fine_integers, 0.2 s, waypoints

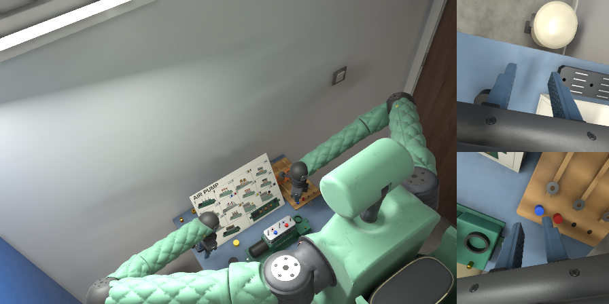R 536 -186 79, 0 0 -100, 63 -78 0, 24. L 535 338 124, 0 27 -96, 100 0 0, 42. Base. Camera -205 496 1636, 58 -28 -76, -53 -84 -10
53617,-18574,7925,-29611,-10464,46,2442,53517,33806,12402,-20763,-20741,-2930,4163,0,0,0

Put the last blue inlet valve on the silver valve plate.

53976,-19513,6017,-29542,-10755,-72,2442,53523,33831,12407,-20766,-20745,-2920,4163,-2,-5,-3
